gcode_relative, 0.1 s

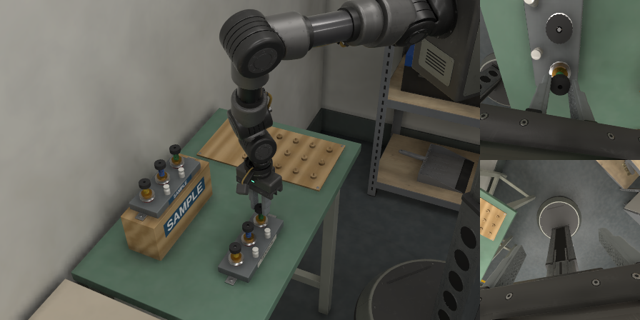R 306 -82 478, 0 0 -100, 0 -100 0, 110. L 102 604 75, 0 0 -100, 89 46 0, 26. Base. Camera -889 1000 1125, 72 -26 -64, -37 -93 -5

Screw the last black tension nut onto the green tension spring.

T2 G91 G1 X-0.1 Y-0.3 Z-0.2 A-0.2 B0.3 C-11.5 S16.7
